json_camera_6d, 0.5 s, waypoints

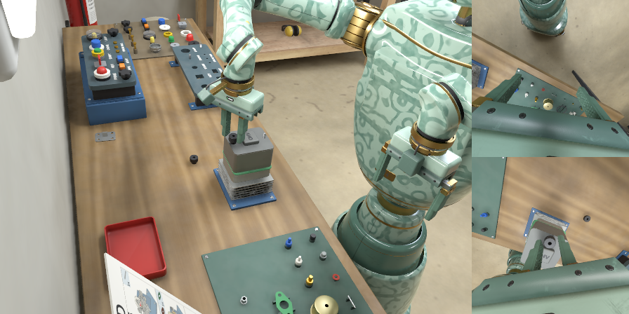R -5 -53 934, -6 75 66, -82 -41 39, 30. L 324 70 787, -7 76 65, 59 56 -58, 110. Base. Camera 740, 6 -76 -65
{"right": {"position": [-0.005, -0.053, 0.934], "rotation": [-0.567, 0.516, -0.643, -0.822, -0.414, 0.392], "gripper": 0.030}, "left": {"position": [0.324, 0.070, 0.787], "rotation": [0.804, -0.344, 0.485, 0.591, 0.557, -0.584], "gripper": 0.110}, "base": [0.000, 0.000, 0.000]}

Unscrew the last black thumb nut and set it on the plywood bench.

{"right": {"position": [-0.006, -0.052, 0.934], "rotation": [-0.985, -0.150, 0.081, 0.160, -0.642, 0.750], "gripper": 0.030}, "left": {"position": [0.324, 0.070, 0.787], "rotation": [0.804, -0.344, 0.485, 0.591, 0.557, -0.584], "gripper": 0.110}, "base": [0.000, 0.000, 0.000]}
